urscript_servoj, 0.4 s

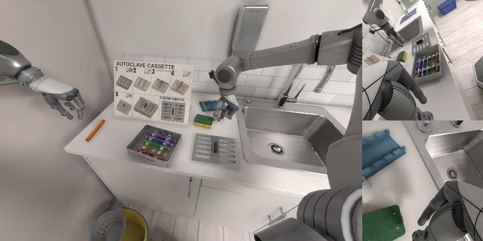R joints 104 78 -113 100 -80 76 -55, 556 -344 75, -2 43 -90, 1 -90 -43, 2, tips 16 37 135, 17 65 136, 7 47 80, -11 44 71. L joints 110 64 -125 77 -15 70 79, 630 232 173, 0 0 -100, 24 97 0, 7, tips 16 -34 134, 17 -67 135, 7 -47 80, -11 -43 71. Torso joints 694. Base. Head -18 41. Camera 136 -26 491, 72 -23 -65, -30 -95 0
servoj([1.8101, 1.3694, -1.9645, 1.7412, -1.4026, 1.3221, -0.9667]) # right
rq_move(249) # right
set_thumb([0.016, 0.037, 0.135]) # right
set_index([0.017, 0.065, 0.136]) # right
set_middle([0.007, 0.047, 0.080]) # right
set_ring([-0.011, 0.044, 0.071]) # right
servoj([1.9117, 1.1187, -2.1780, 1.3472, -0.2662, 1.2152, 1.3779]) # left
rq_move(238) # left
set_thumb([0.016, -0.034, 0.134]) # left
set_index([0.017, -0.067, 0.135]) # left
set_middle([0.007, -0.047, 0.080]) # left
set_ring([-0.011, -0.043, 0.071]) # left
set_torso([0.694])
set_base([0.000, 0.000, 0.0000])
set_head([-0.3089, 0.7097])

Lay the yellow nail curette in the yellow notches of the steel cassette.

servoj([1.7159, 1.1541, -1.9167, 1.2610, -1.3113, 1.3579, -1.1163]) # right
rq_move(248) # right
servoj([1.9114, 1.1195, -2.1779, 1.3484, -0.2659, 1.2152, 1.3778]) # left
rq_move(239) # left
set_thumb([0.016, -0.034, 0.135]) # left
set_index([0.016, -0.067, 0.135]) # left
set_base([0.000, 0.000, -0.0001])
set_head([-0.3075, 0.7094])
